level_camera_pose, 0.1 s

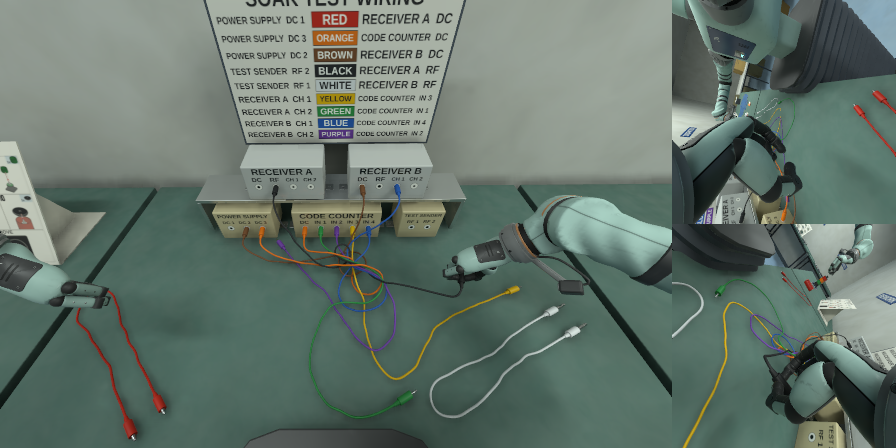R 236 444 266, -1 98 18, -100 -1 0, 1, tips 18 29 91, 15 47 92, 6 38 53. L -356 350 183, 12 94 32, -94 0 34, 8, tips 15 -25 90, 14 -55 92, 5 -36 62. Base. Head 0 39. Camera 554, -1 73 68, 100 1 0
R559611317499598518400499500001t500500500i500500500m500500500 L411588296512594532406500534008t500500500i500500500m500500500 B500500500 E500500

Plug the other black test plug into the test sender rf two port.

R557610316500598518400500500000t500519489i505480484 L409588296512594532406500534009m500499500 B500496500
